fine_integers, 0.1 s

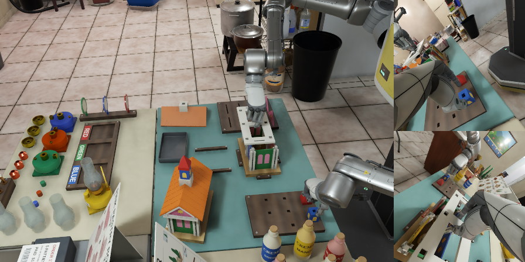R 600 -7 182, 11 -2 -99, 1 100 -2, 7, tips 16 36 134, 16 69 135, 7 48 68, -12 47 60. L 459 322 78, 0 0 -100, 0 100 0, 22, tips 14 -24 134, 16 -77 135, 7 -47 80, -11 -44 71. Base. Camera 843 1014 1008, -2 -77 -64, -100 6 -5
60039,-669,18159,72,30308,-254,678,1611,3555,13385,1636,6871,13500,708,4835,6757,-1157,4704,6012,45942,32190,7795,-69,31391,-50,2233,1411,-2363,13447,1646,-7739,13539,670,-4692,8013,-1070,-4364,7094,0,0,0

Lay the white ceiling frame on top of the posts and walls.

57981,-603,16987,-3,30476,-216,0,1676,5162,12824,1874,5280,13006,706,4838,6751,-1160,4711,6015,45953,32214,7801,-71,31388,-48,2247,1466,-2418,13453,1661,-7701,13546,705,-4715,8034,-1068,-4364,7104,-4,9,-2
